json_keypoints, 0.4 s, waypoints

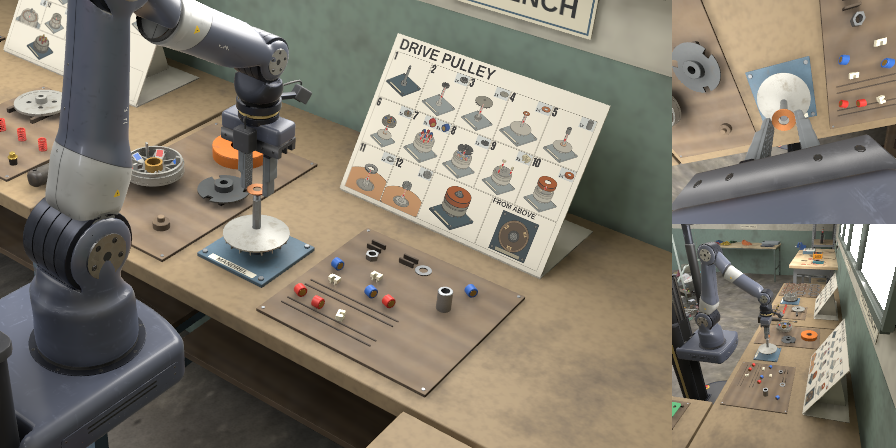R 414 -12 130, -1 0 -100, 8 -100 -1, 33. Base. Camera -681 -969 1000, 68 49 -54, 61 -79 5
{"arm": {"points": [415.0, -12.5, 250.4, 412.1, 14.3, 130.5, 416.4, -38.2, 130.3]}, "base": [0.0, 0.0, 0.000]}

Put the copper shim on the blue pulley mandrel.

{"arm": {"points": [414.5, -12.3, 233.6, 412.0, 9.6, 113.7, 415.5, -33.2, 113.5]}, "base": [0.0, -0.1, 0.000]}
